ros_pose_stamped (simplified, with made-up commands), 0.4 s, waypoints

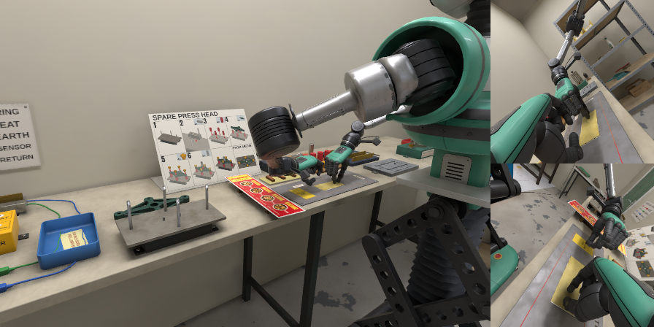R 412 -105 20, 0 3 -100, 1 100 3, 0, tips 15 35 124, 16 58 125, 6 43 74, -10 40 66, -22 39 60. L 415 11 49, 4 -64 -77, -3 77 -64, 6, tips 18 -31 106, 18 -61 108, 7 -43 74, -10 -40 63, -22 -39 57. Base. Camera -263 806 424, 78 -54 -31, -56 -83 3
right_pose: {position: {x: 0.4119, y: -0.1047, z: 0.0198}, orientation: {x: 0.003, y: 1.000, z: 0.017, w: 0.000}}
right_gripper: {position: 0.0005}
right_thumb: {thumb_x: 0.0147, thumb_y: 0.0352, thumb_z: 0.1239}
right_index: {index_x: 0.0159, index_y: 0.0580, index_z: 0.1254}
right_middle: {middle_x: 0.0063, middle_y: 0.0434, middle_z: 0.0740}
right_ring: {ring_x: -0.0097, ring_y: 0.0400, ring_z: 0.0663}
right_little: {little_x: -0.0215, little_y: 0.0389, little_z: 0.0598}
left_pose: {position: {x: 0.4146, y: 0.0112, z: 0.0489}, orientation: {x: -0.023, y: 0.941, z: -0.338, w: 0.015}}
left_gripper: {position: 0.0061}
left_thumb: {thumb_x: 0.0178, thumb_y: -0.0312, thumb_z: 0.1056}
left_index: {index_x: 0.0179, index_y: -0.0615, index_z: 0.1081}
left_middle: {middle_x: 0.0065, middle_y: -0.0433, middle_z: 0.0735}
left_ring: {ring_x: -0.0099, ring_y: -0.0403, ring_z: 0.0631}
left_little: {little_x: -0.0216, little_y: -0.0388, little_z: 0.0570}
base: {forward: 0.0000, left: 0.0000, turn_left: 0.000}

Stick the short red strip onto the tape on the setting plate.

right_pose: {position: {x: 0.4121, y: -0.1056, z: 0.0158}, orientation: {x: 0.003, y: 1.000, z: 0.018, w: 0.000}}
right_gripper: {position: 0.0030}
right_thumb: {thumb_x: 0.0122, thumb_y: 0.0326, thumb_z: 0.1244}
right_index: {index_x: 0.0158, index_y: 0.0579, index_z: 0.1251}
right_middle: {middle_x: 0.0062, middle_y: 0.0435, middle_z: 0.0742}
right_ring: {ring_x: -0.0097, ring_y: 0.0401, ring_z: 0.0665}
right_little: {little_x: -0.0211, little_y: 0.0389, little_z: 0.0599}
left_pose: {position: {x: 0.4149, y: 0.0554, z: 0.0886}, orientation: {x: -0.015, y: 0.976, z: -0.215, w: 0.007}}
left_gripper: {position: 0.0044}
left_thumb: {thumb_x: 0.0178, thumb_y: -0.0331, thumb_z: 0.1061}
left_index: {index_x: 0.0183, index_y: -0.0615, index_z: 0.1075}
left_middle: {middle_x: 0.0065, middle_y: -0.0434, middle_z: 0.0741}
left_ring: {ring_x: -0.0099, ring_y: -0.0404, ring_z: 0.0661}
left_little: {little_x: -0.0209, little_y: -0.0387, little_z: 0.0595}
base: {forward: 0.0001, left: -0.0002, turn_left: 0.000}
